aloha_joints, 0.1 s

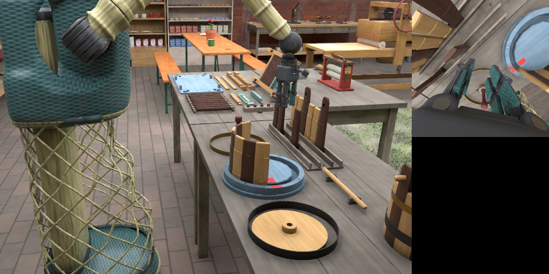R joints 131 -17 -8 91 25 -43 43, 817 -133 232, -1 -1 -100, -82 -58 1, 34. Torso joints 724. Base. Camera 329 -1619 666, 10 93 -36, 99 -11 1
[2.287, -0.296, -0.142, 1.588, 0.436, -0.755, 0.756, 0.30, 0.724, 0.000, 0.000, 0.000]

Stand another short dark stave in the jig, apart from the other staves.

[2.241, -0.281, -0.115, 1.473, 0.368, -0.797, 1.134, 0.30, 0.724, 0.000, 0.000, 0.000]
